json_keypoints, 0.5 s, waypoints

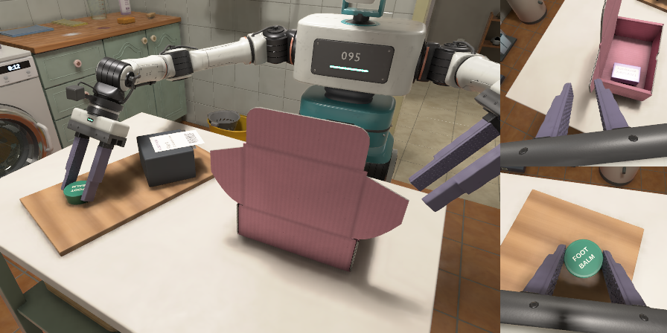R 690 -447 31, 57 -8 -82, -14 -99 0, 57. L 649 192 201, 25 -59 -77, -92 -40 0, 35. Base. Camera 1088 117 469, -78 -33 -53, -40 92 2
{"right": {"points": [621.9, -436.9, 129.4, 695.6, -408.8, 31.2, 684.5, -484.8, 31.1]}, "left": {"points": [619.2, 263.2, 292.9, 624.5, 181.7, 200.8, 674.5, 203.3, 200.7]}, "base": [0.0, 0.0, 0.000]}

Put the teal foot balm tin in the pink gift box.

{"right": {"points": [614.8, -436.1, 152.6, 688.3, -410.0, 54.4, 677.8, -482.1, 54.3]}, "left": {"points": [619.2, 263.2, 292.9, 624.5, 181.7, 200.9, 674.5, 203.4, 200.7]}, "base": [-0.1, 0.0, 0.000]}
